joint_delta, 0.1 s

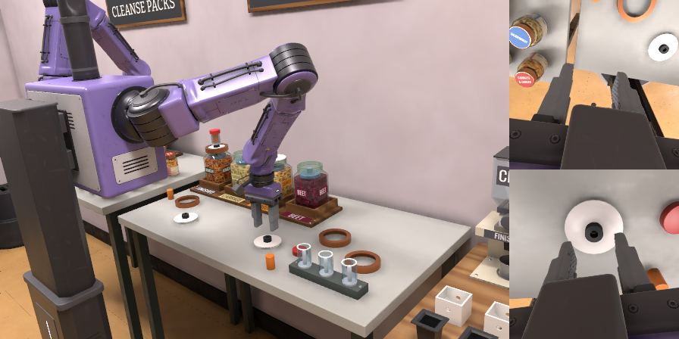R joints 115 44 32 122 -81 -54 79, 385 -216 53, 0 0 -100, 12 -99 0, 46. L joints 169 0 -16 129 17 -48 -7, 380 330 262, 0 0 -100, 0 -100 0, 46. Torso joints 800. Base. Camera -442 -1056 593, 66 69 -30, 70 -71 -9

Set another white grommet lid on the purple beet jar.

R482491500487488511502500 B500500500
